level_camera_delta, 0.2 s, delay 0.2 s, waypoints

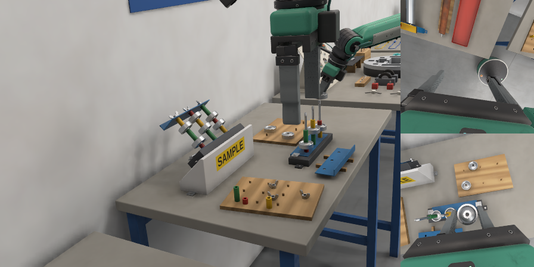R 396 413 1534, -40 89 24, 53 1 85, 48. L 121 158 557, 0 100 0, 43 0 90, 110. Base. Camera 611, -3 32 95, 99 10 0

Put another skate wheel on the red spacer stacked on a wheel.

R496518502500500500490 L501500500500500500500 B500500500
